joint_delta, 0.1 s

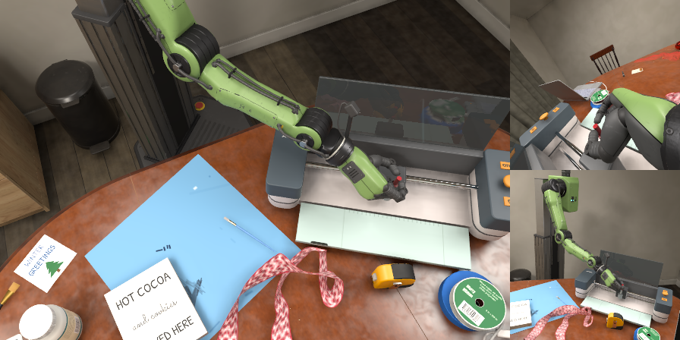R joints 26 12 53 -15 82, 718 -280 890, 73 44 -52, 51 -86 -1, 7, tips 18 29 106, 19 59 107, 7 44 67, -10 42 60. Torso joints 798. Camera 597 -742 1634, -21 45 -87, 93 36 -3

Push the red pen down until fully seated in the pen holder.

R497502521483502493t499506500i500495500m499500508r500498507
